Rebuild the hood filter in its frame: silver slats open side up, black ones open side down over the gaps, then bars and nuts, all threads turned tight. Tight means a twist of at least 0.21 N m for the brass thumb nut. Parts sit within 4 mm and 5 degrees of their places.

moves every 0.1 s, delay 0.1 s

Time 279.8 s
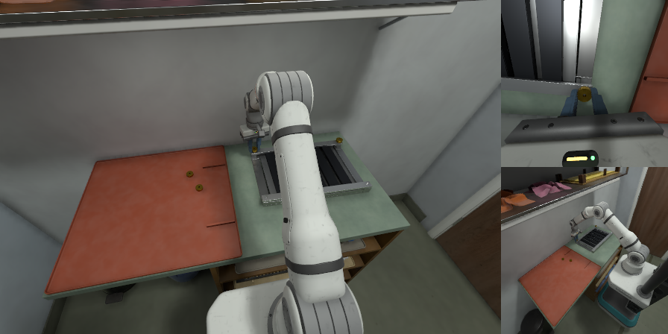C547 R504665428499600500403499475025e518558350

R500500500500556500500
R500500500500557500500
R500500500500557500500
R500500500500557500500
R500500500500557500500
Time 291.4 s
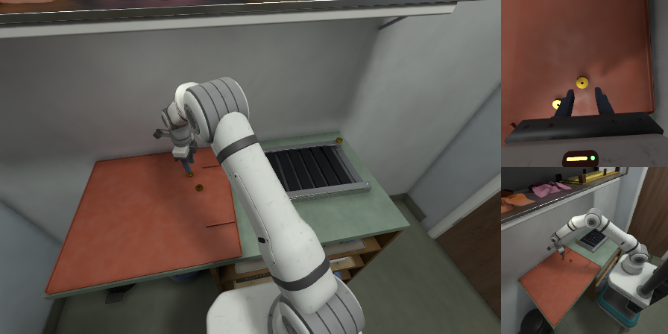C547 R440662400500600500508500600039e486555335

R494517497
R495521498
R498520499
R499515499
R500510500
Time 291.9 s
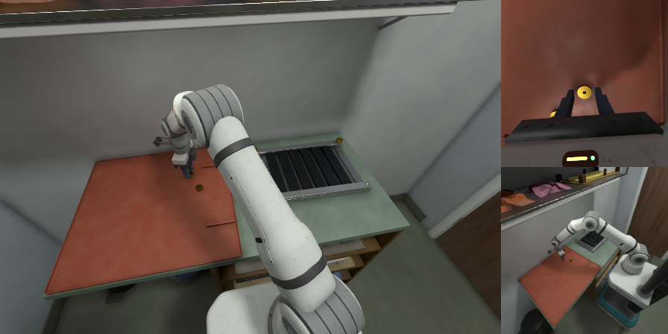C547 R438671399500600500508500600039e483560337

R500507500
R500504500
hold
hold
R500500500500500501461
hold
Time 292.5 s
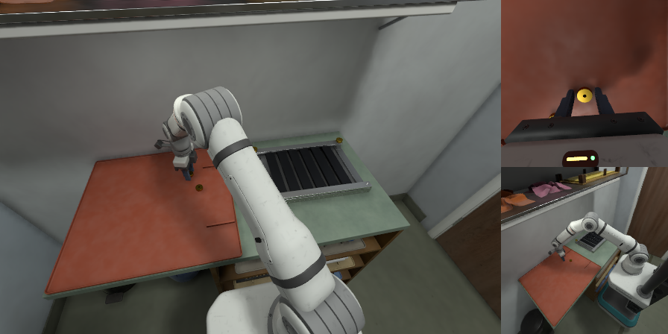C547 R438673399500600500508500600039e482561338

hold
hold
hold
hold
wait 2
R500492500
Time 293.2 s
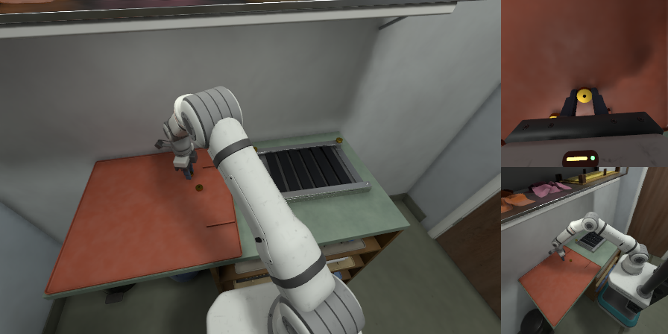C547 R438674399499600500508500600027e483561338

R502483499500499500500
R509471496500497500500
R519466491500495500500
R533468486500490500500
R544477481500485499500
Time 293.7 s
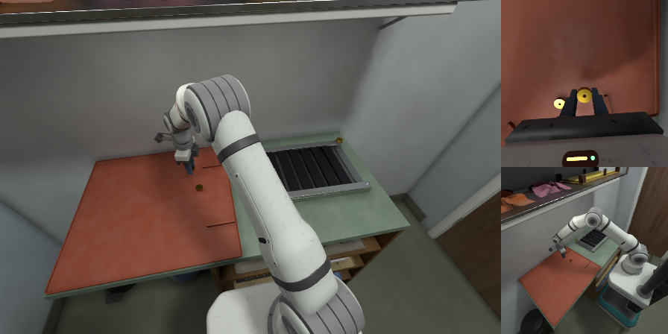C547 R443662397499600500503500600027e486554334

R549487479500482499500
R548493479500481499500
R546496479499481500500
R545498480499480500500
R544499481500480500500
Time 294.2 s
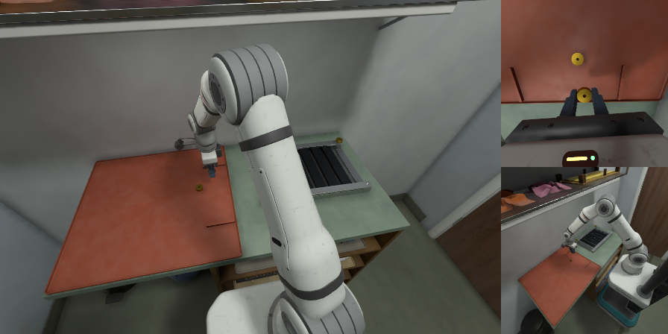C547 R466657387499600500471500596027e500539326

R543500481500481499500
R543499481500481499500
R544500481500481499500
R547500480500480500500
R549501478499481500500
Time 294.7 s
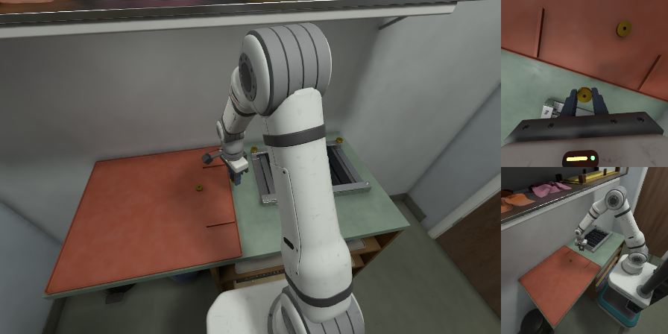C547 R488657377500600501441499581027e511531319

R549502478499482500500
R546503480500485499500
R536503484500490499500
R526503489500495499500
R515502494
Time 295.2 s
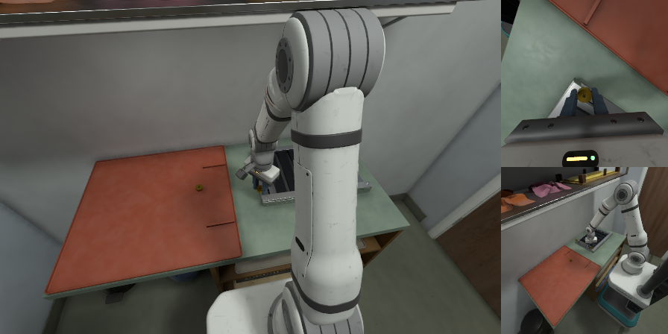C547 R510658368499600500423499563027e521526313

R509501496500499500500
R504500497
R503500499500496500500
R501500500500478500500
R501500500500456500500
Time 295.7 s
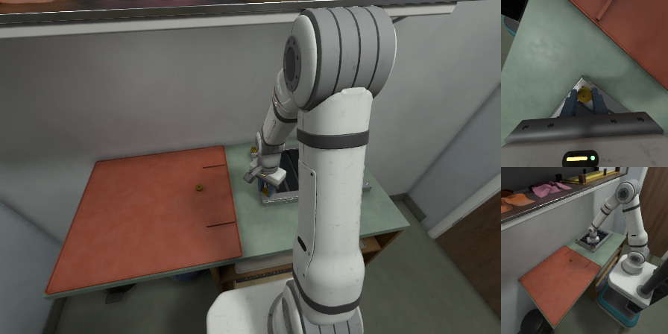C547 R514659366500600500419500559027e524525312

R500499500500444500500
R500499500500441500500
R500500500500441500500
R500500500500441500500
R500500500500441500500
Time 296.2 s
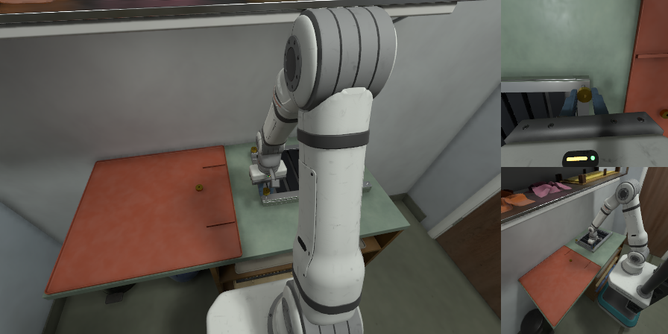C547 R514659366499600500406499467027e524525312

R500499500500441500500
R500500500500441500500
R500500500501441500500
R500500500501441500500
R500499499500440500500
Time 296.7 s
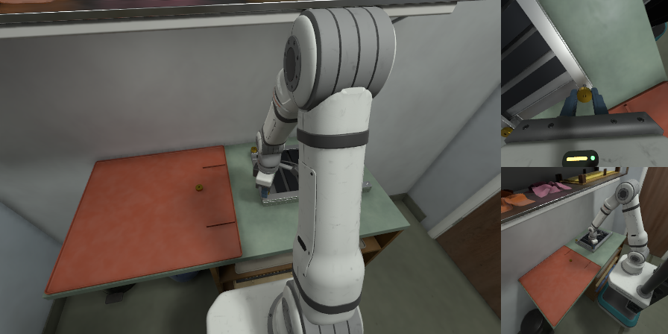C547 R514659366499600500489500401027e524525312

R500499500500440499500
R500500500500441500500
R500500500500441500500
R500500500500441500500
R500499500500441500500
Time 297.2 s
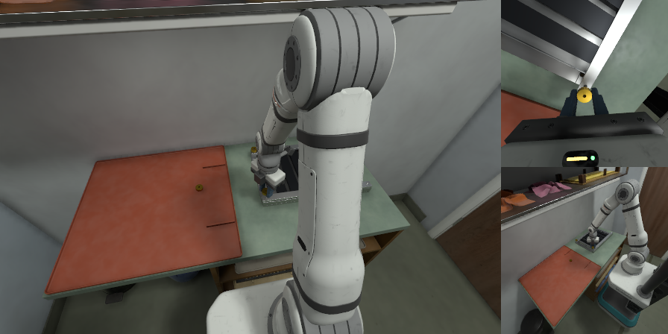C547 R514659366500600500573500431027e524525312

R500499500500444500500
R500499500500459500500
R500500500500477500500
R500500500500491500500
R500500500500497500500
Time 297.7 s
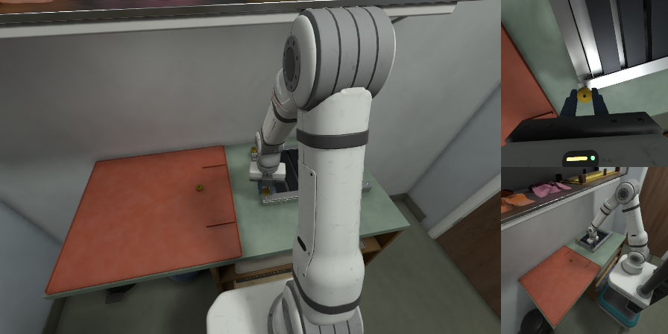C547 R514659366500600500600500495027e524525312

hold
hold
R502503499
R503506499
R503509499
R501509500
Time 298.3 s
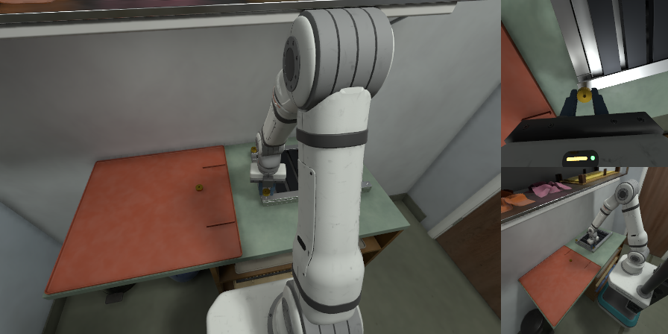C547 R514660366500600500600500496027e524526313

R501508500
R500506499
R500505499
R500505500
hold
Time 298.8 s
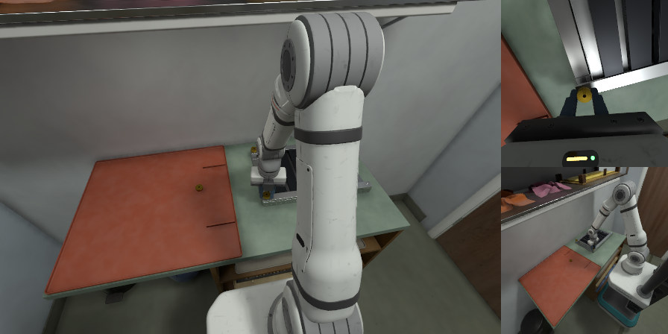C547 R515664366500600500600500496027e523527316

hold
R501500500500521500500
R501500500500543500500
R501500500500556500500
R501500500500557500500
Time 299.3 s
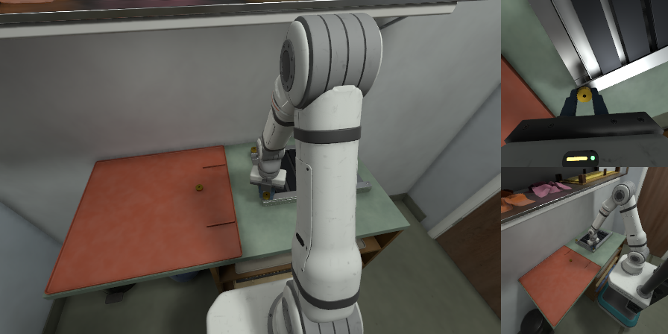C547 R515665366500600500595500469026e523527317

R501500500500558500500
R501500500500558500500
R501500500500558500500
R501500499500557500500
R501500499500557500500
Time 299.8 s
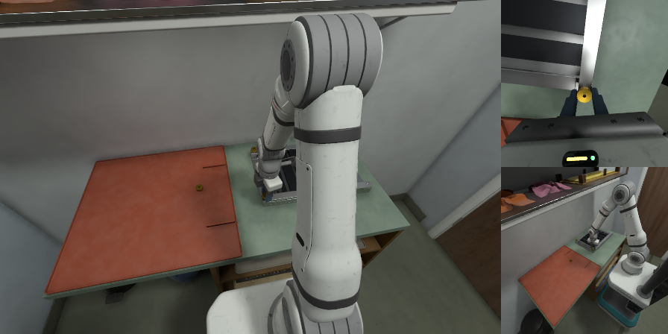C547 R515665366500600500527500404026e523527317

R500500499500557500500
R500500499500557500500
R500500499500557500500
R500500499500557500500
R500500499500557500500
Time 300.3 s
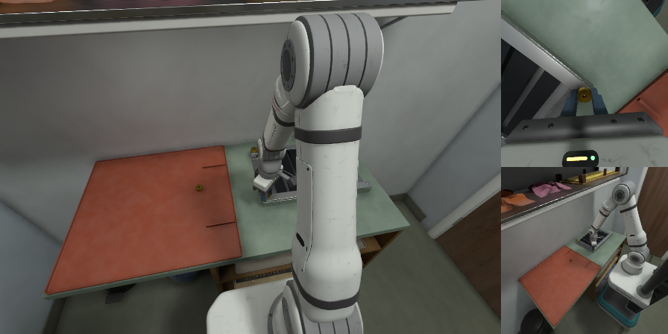C547 R515665366500600500434500425025e523527317

R500500500500557500500
R500500500500557500500
R500500500500557500500
R500500500500557500500
R500500500500557500500
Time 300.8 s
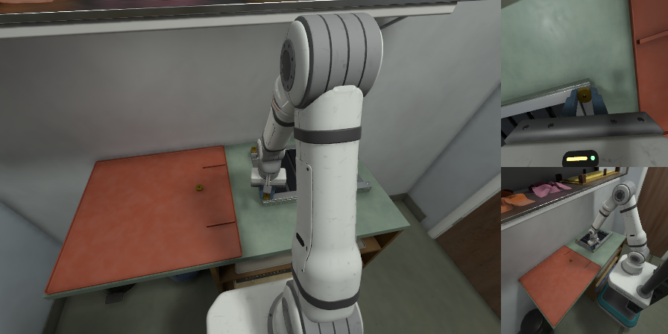C547 R515665366500600500401500513025e523527317

R500500500500557500500
R500500500500557500500
R500500500500557500500
R500500500500557500500
R501500500500557500500
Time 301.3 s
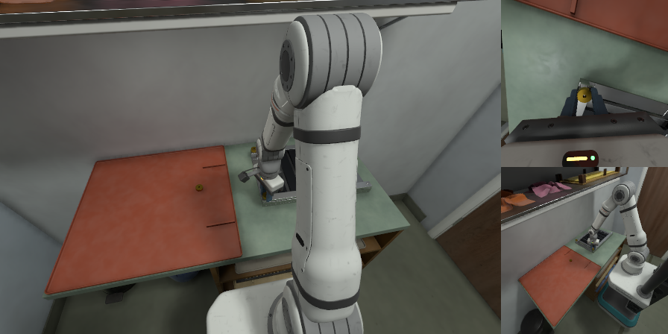C547 R515665366500600500456500590025e523527317

R501500500500557500500
R501500500500557500500
R501500500500557500500
R501500500500557500500
R501500500500557500500
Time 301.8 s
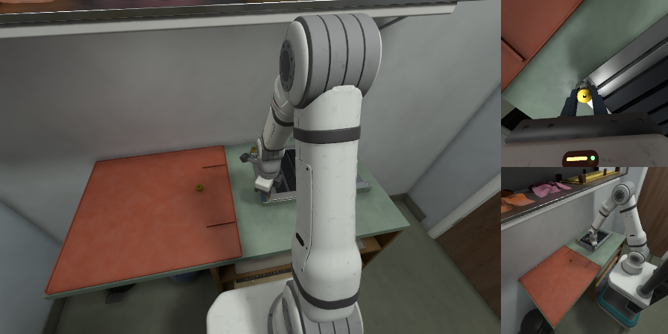C547 R515665366500600500551500586025e523528317

R501500500500553500500
R501500499500535500500
R501500499500515500500
hold
hold
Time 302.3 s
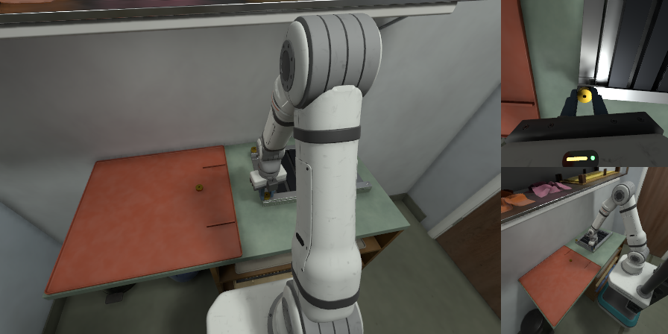C547 R515665366500600500595500532025e523528317

R501500499500499500510
R501500499500499500509
hold
hold
R499500500500496500500
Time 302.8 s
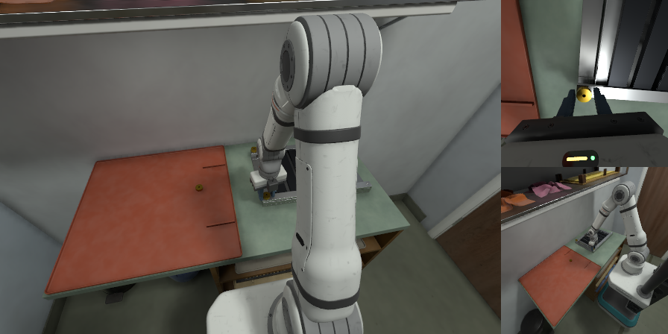C547 R515665366500600500595500533034e523528317

R500499500500478500500
R500499500500458500500
R500499500500447500500
R500499500500444500500
R500499500500443500500
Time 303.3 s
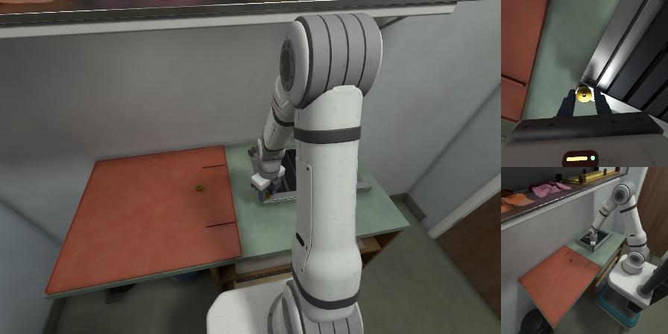C547 R515665366500600500569500572034e523528317

R500500500500443500500
R500500500500443500500
R500500500500443500500
R500500499500444500500
R500500499500444500500
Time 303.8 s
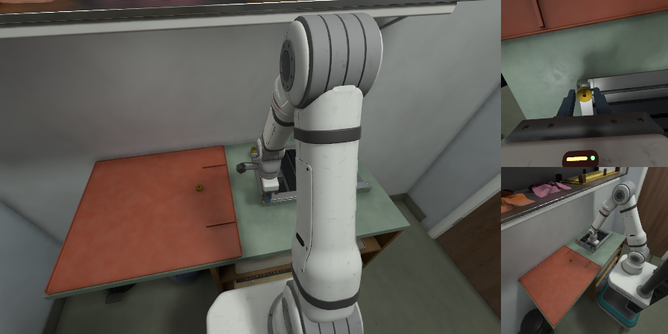C547 R515665366500600500478500598034e523527317

R500500500500443500500
R500500500500443500500
R500500500500444500500
R500500500500444500500
R500499500500443500500
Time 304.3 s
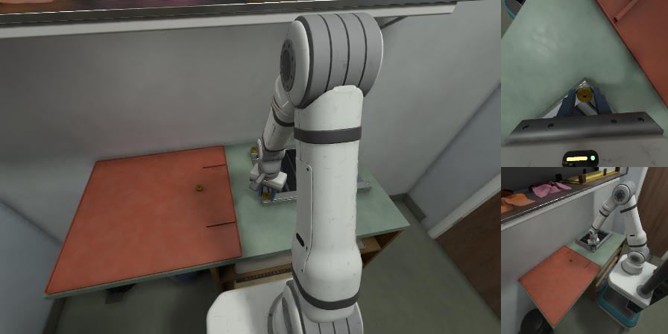C547 R515665366500600500407500536034e523527317

R500499500500443500500
R500500500500443500500
R500500500500443500500
R500500500500443499500
R500499500500444499500
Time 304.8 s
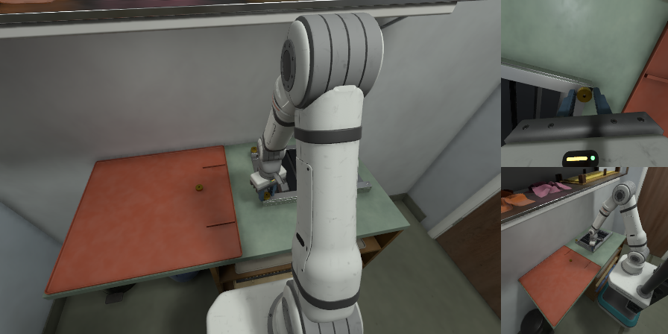C547 R515665366499600500418499443034e523527317

R500500500500444500500
R500500500500444500500
R501500500500443500500
R500500499500443500500
R500500500500443500500
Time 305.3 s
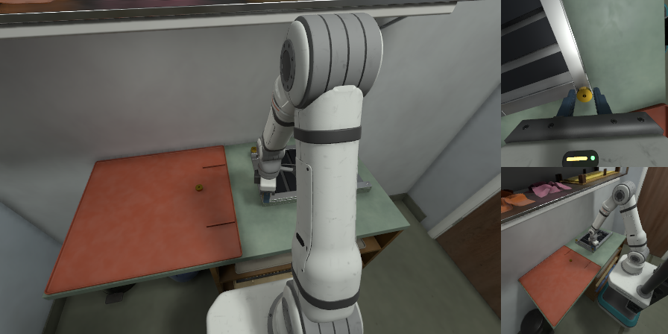C547 R515665366500600500502500400034e523527317

R500500500500443500500
R500499500500443500500
R500500500500447500500
R500500500500466500500
R500500500500486500500
